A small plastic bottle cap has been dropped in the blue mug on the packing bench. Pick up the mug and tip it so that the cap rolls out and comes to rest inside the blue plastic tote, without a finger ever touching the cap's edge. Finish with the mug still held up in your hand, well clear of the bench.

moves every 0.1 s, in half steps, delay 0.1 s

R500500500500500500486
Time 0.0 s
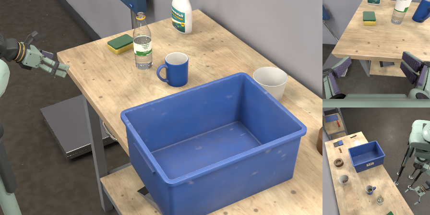C539 R400738614569559541554495416120e289755562

R505496486498502504500
R514492465497502508500
R534484444495504514500
R557476429491508519500
R575474431491508521500
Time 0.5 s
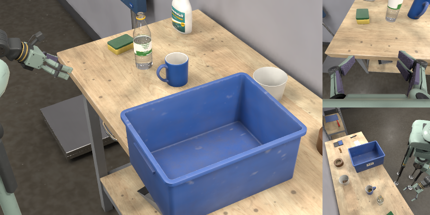C539 R405736605566565538552497415106e290748566

R584472441491508521500
R591470454491508519500
R596472464491508517500
R600474472491508517500
R601474480493508518500
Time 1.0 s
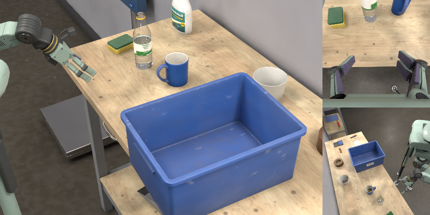C539 R429728591554580528547499411106e311717587

R605474487493506516500
R605476493493506514500e624444528
R602478498495506510500e619458518
R604480503495504510500e616464509
R608480507497504508500e616468501
